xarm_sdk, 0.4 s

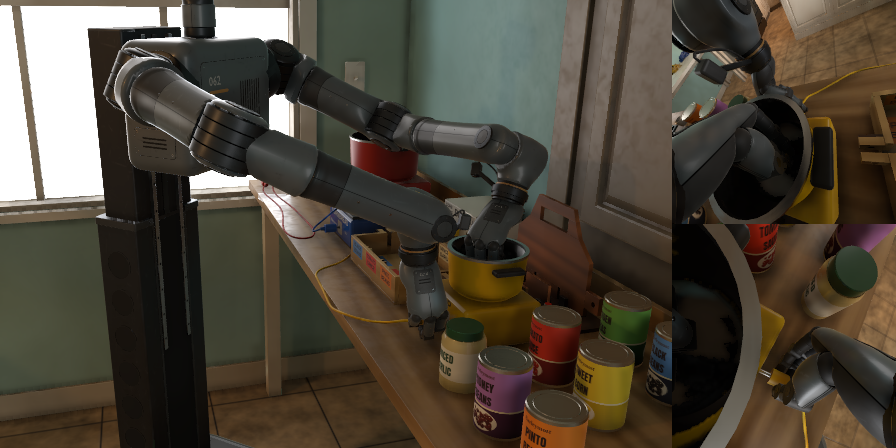R 554 -43 38, -27 56 -78, 49 -62 -61, 15, tips 16 30 123, 25 61 125, 6 61 125, -14 43 56. L 623 48 111, -1 16 -99, 22 96 16, 0, tips 16 -40 123, 24 -50 124, 6 -44 69, -13 -41 61. Base. Camera 893 -1109 574, -42 85 -31, 90 44 1
right.set_servo_cartesian([553.5, -42.6, 38.5, -141.9, -5.9, 33.3])
right.set_gripper_position(129)
right.move_thumb(15.9, 30.2, 123.1)
right.move_index(24.8, 61.3, 125.0)
right.move_middle(5.6, 61.3, 124.6)
right.move_ring(-13.5, 42.7, 56.4)
left.set_servo_cartesian([622.9, 48.5, 110.7, 170.9, -2.7, 167.8])
left.set_gripper_position(0)
left.move_thumb(15.6, -39.7, 122.6)
left.move_index(23.8, -50.2, 124.4)
left.move_middle(5.6, -44.2, 68.6)
left.move_ring(-13.3, -41.4, 61.2)
base.move(0.0, 0.0, 0.0)

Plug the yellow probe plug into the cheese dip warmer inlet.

right.set_servo_cartesian([555.8, -39.9, 38.4, -141.9, -6.0, 33.3])
right.set_gripper_position(0)
right.move_thumb(23.4, 61.3, 110.0)
right.move_index(23.8, 44.1, 118.8)
right.move_middle(5.6, 46.4, 117.6)
right.move_ring(-13.4, 42.8, 56.3)
left.set_servo_cartesian([624.0, 49.0, 94.6, 170.9, -2.8, 167.8])
left.move_thumb(16.6, -41.9, 121.6)
left.move_index(23.7, -48.2, 123.6)
left.move_middle(5.6, -44.1, 68.1)
left.move_ring(-13.3, -41.4, 61.3)
